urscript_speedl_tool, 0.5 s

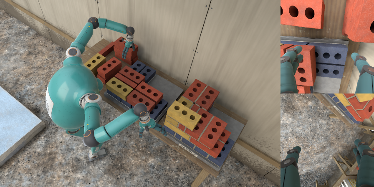R 118 1238 619, 34 93 -12, 94 -35 0, 126, tips 0 -75 146, 12 74 147, -12 74 147. L -48 1462 1520, -5 100 -7, 61 8 79, 120, tips 0 69 145, 12 -68 147, -12 -68 147. Base. Camera 1704, 3 80 59, 100 -4 0

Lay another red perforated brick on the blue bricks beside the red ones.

speedl(in_tool([0.000, 0.000, 0.000, 0.00, 0.00, 0.00]), a=5) # right
rq_move(0) # right
set_thumb([0.000, 0.000, 0.000]) # right
set_index([0.000, 0.000, 0.000]) # right
set_middle([0.000, 0.000, 0.000]) # right
speedl(in_tool([0.183, 0.155, -0.013, -0.03, 0.00, 0.00]), a=5) # left
rq_move(12) # left
set_thumb([0.000, 0.000, 0.000]) # left
set_index([0.000, 0.000, 0.000]) # left
set_middle([0.000, 0.000, 0.000]) # left
set_base([0.000, 0.000, 0.000])
